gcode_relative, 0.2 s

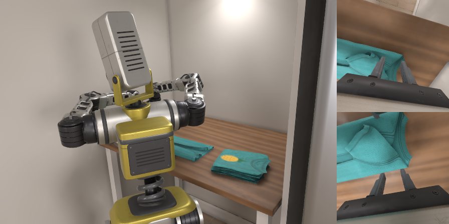R 569 -205 874, 0 0 -100, 86 51 0, 42. L 520 -75 862, 1 -2 -100, 86 52 0, 42. Base. Camera -879 160 1424, 91 -28 -31, -31 -95 -6

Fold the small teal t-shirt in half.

T1 G91 G1 X10.7 Y7.0 Z-11.4
T2 G91 G1 X-0.2 Y0.2 Z-7.0 A0.2 B0.0 C0.0 S41.5
